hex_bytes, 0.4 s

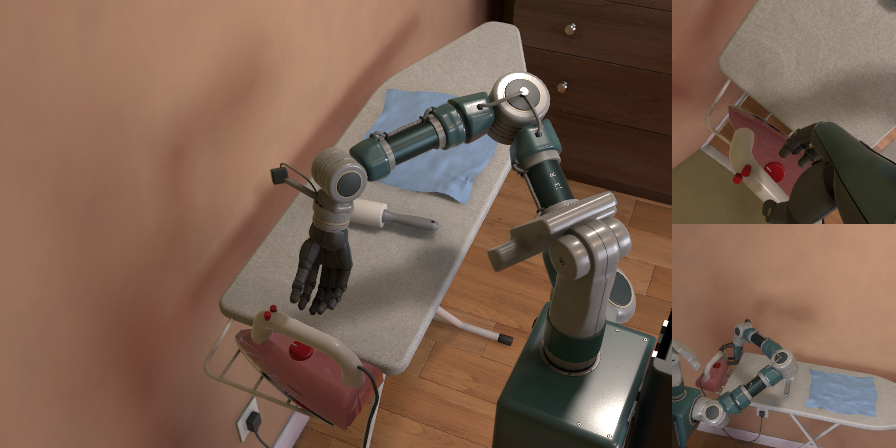R -128 1083 944, -40 51 -76, 16 85 50, 62, tips 15 12 124, 21 81 125, 4 98 125, -12 83 121, -27 84 109. Camera 2094, -5 70 72, 100 6 0

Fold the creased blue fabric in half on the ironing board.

7F9A4E3E05A97D07F76E28008008008008008007FD7967F77F77F3800800800800
